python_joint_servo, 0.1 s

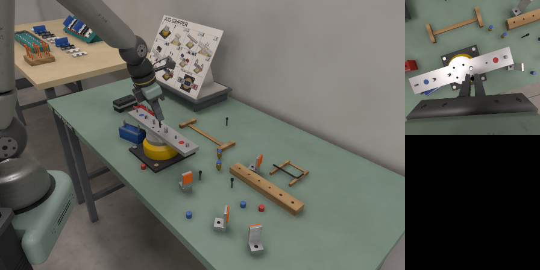R joints 45 10 -1 129 -10 28 23, 321 -314 969, 11 -23 -97, -87 -49 2, 8. Torso joints 512. Base. Camera -528 -466 1433, 85 2 -53, 2 -100 0
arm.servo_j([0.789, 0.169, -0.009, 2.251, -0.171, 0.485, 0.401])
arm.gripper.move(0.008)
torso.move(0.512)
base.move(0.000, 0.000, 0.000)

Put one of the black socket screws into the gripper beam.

arm.servo_j([0.734, 0.197, -0.016, 2.243, -0.211, 0.470, 0.522])
arm.gripper.move(0.000)
